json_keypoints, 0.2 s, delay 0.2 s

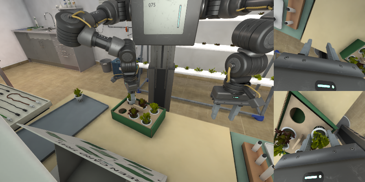R 351 -146 86, 0 0 -100, -86 -50 0, 52. L 514 254 169, 0 1 -100, 4 -100 -1, 50. Base. Camera 926 27 533, -81 -20 -55, -21 98 -4
{"right": {"points": [351.7, -146.4, 205.8, 382.6, -127.9, 85.7, 320.2, -164.3, 85.8]}, "left": {"points": [513.9, 252.8, 289.0, 515.1, 219.3, 168.6, 512.5, 288.9, 169.4]}, "base": [0.0, 0.0, 0.000]}

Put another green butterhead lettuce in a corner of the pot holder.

{"right": {"points": [352.1, -146.6, 187.9, 389.5, -124.5, 67.8, 314.2, -168.3, 67.9]}, "left": {"points": [514.1, 252.5, 289.0, 515.2, 219.0, 168.7, 512.6, 288.6, 169.4]}, "base": [-0.1, 0.0, 0.000]}
